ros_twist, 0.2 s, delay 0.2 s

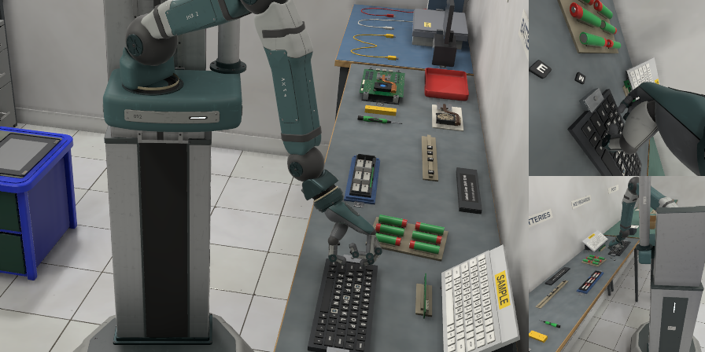R 419 430 27, 44 -6 -90, 15 99 0, 15, tips 17 26 106, 17 68 108, 7 44 74. Base. Camera 1702 140 922, -88 7 -47, 5 100 4

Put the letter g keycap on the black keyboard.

twist: {linear: {x: -0.221, y: 0.121, z: 0.048}, angular: {x: 0.10, y: 0.27, z: 0.15}}
gripper: {position: 0.015}
thumb: {thumb_x: 0.000, thumb_y: 0.000, thumb_z: 0.000}
index: {index_x: 0.000, index_y: 0.000, index_z: 0.000}
middle: {middle_x: 0.000, middle_y: 0.000, middle_z: 0.000}
cmd_vel: {linear: {x: 0.000, y: 0.000}, angular: {z: 0.00}}
